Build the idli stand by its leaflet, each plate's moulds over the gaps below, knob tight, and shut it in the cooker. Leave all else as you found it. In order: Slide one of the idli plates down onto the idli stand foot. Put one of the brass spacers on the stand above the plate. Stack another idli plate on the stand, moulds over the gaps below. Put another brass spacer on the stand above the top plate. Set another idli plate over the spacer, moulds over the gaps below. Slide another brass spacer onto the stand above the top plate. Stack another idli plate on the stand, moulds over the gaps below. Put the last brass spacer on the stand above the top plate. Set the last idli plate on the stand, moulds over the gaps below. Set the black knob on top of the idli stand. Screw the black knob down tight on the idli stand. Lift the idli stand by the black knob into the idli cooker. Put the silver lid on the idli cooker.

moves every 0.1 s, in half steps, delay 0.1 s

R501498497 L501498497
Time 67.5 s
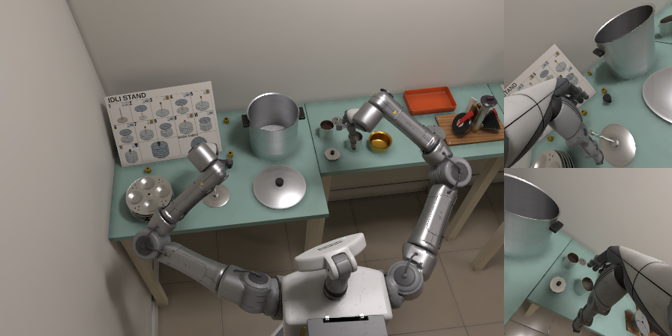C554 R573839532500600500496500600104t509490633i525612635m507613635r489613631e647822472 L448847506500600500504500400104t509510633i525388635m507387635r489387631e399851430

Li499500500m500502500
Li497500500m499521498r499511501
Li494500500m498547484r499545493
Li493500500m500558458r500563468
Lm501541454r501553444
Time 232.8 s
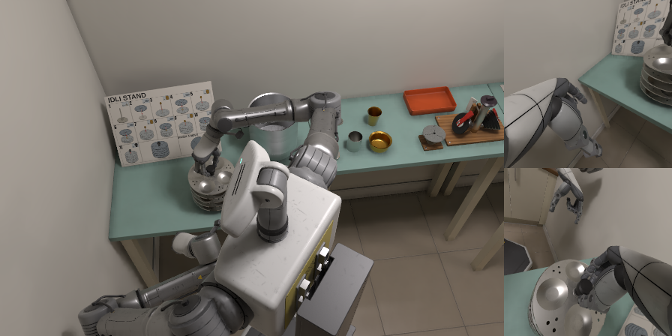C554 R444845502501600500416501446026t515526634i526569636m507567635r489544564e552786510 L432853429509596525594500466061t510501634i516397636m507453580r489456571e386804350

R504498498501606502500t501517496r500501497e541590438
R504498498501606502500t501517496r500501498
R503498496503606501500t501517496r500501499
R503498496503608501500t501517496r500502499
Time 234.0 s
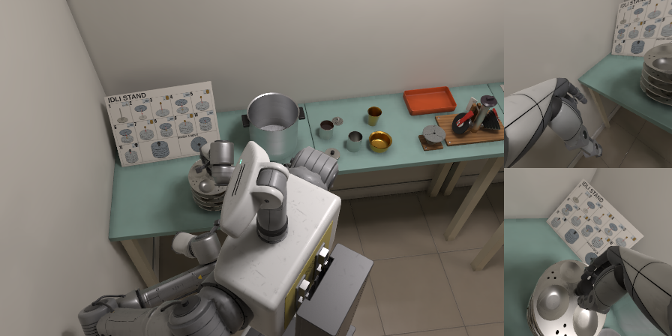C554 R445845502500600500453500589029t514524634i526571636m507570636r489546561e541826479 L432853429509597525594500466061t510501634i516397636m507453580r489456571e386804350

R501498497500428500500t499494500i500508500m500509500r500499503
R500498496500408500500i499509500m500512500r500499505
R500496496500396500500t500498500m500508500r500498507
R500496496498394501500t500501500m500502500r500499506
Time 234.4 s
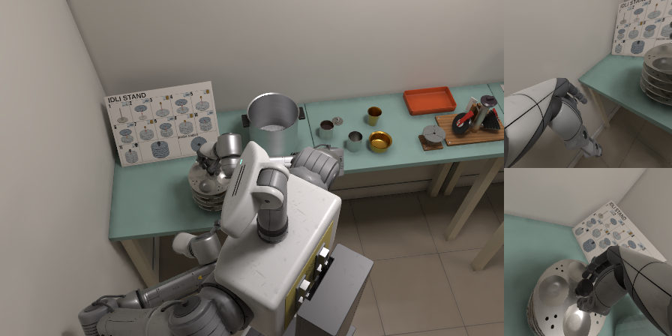C554 R445846502501600501415501553044t513519634i526579636m507580636r489545565e554812491 L433853429509596525594500466061t510501634i516397636m507453580r489456571e386804350

R498496496498394501500t500502500r500499505
R498496496496394502500t500502500i500499500
R501496497496394502500
R502494499496396502500e454410561
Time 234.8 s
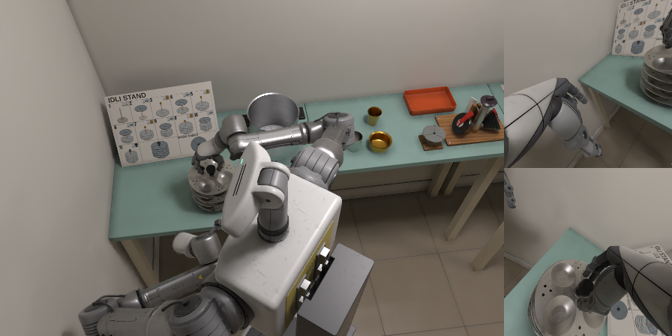C554 R445846502501600501402502481043t514521634i525580636m507580636r489544571e555788508 L432853429509597525594500466061t510501634i516397636m507453580r489456571e386804350

R502494499498396501500
R500494496498394501500
R500494496498392501500
R502494495497392499500
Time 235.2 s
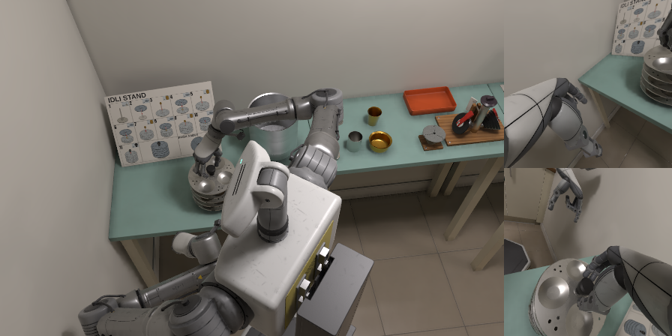C554 R445846502500600502432501426042t514521634i526579636m507580636r489544571e545781514 L432853429509597525594500466061t510501634i516397636m507453580r489456571e386804350

R500496496497392499500
R500496496499398498500t500502500i500496500m500498500
R500496496499414498500t501505500i500493500m500495500
R500496496501436497500i500493500m500495500
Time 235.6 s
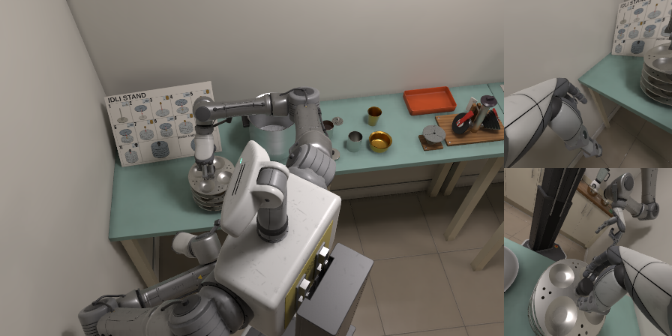C554 R445846502499600500500500400041t514522634i526578636m507580636r489544571e527782516 L432853429509597525594500466061t510501634i516397636m507453580r489456571e386804350

R501496497501464497500t501505500i500493500m500495500
Rt501504500i500493499m500495500
Rt501504500i500497499m500495500
Rt500499500m500494500
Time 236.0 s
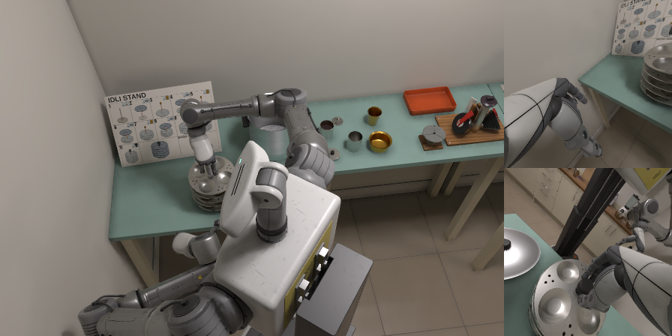C554 R445845502499600500529500404029t515527634i526572636m507573636r489544571e519782516 L432853429509597525594500466061t510501634i516397636m507453580r489456571e386804350

Rt500502499i500496499m500499499
Rt501509498i499493498m500497498r500500499
R501498497500502500500t502516496i499490498m500494497r500500497
R501498497500520500500t502519495i498488497m500492497
R501498497500542500500t502518495r500500497
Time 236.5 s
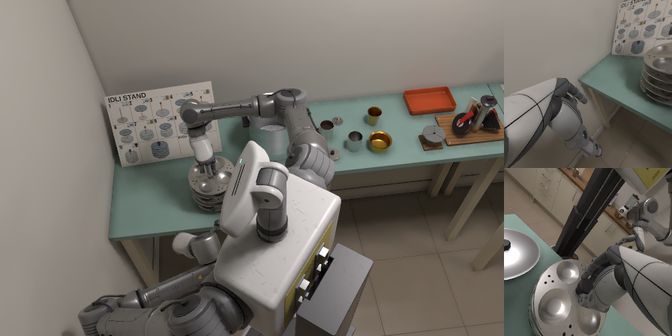C554 R445845502500600500527500404027t515528634i526570636m507571635r489544569e519782516 L432853429509597525594500466061t510501634i516397636m507453580r489456571e386804350

R501498497500572500500t501518496r500500497
R502498499500592500500t501518496r500500497
R502498499501604502500t501518496r500500497
R502498499501606502500t501518495r500501497
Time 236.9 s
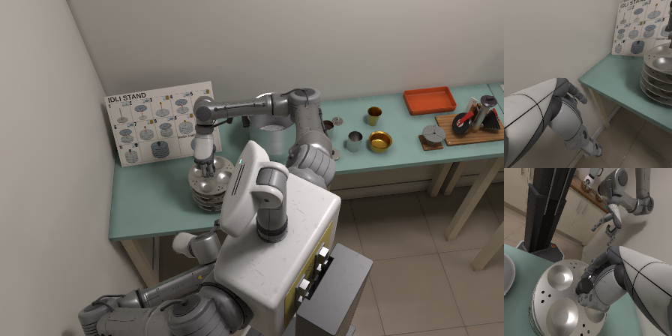C554 R445845502501600500467500406026t515528634i526570636m507571635r489544565e535782515 L432853429509597525594500466061t510501634i516397636m507453580r489456571e386804350

R502498499501608502500t501517495r500501497
R502498499501606502500t501517495r500501497
R502498499501606502500t501517495r500501498
R502498499501606502500t501517495e562550458
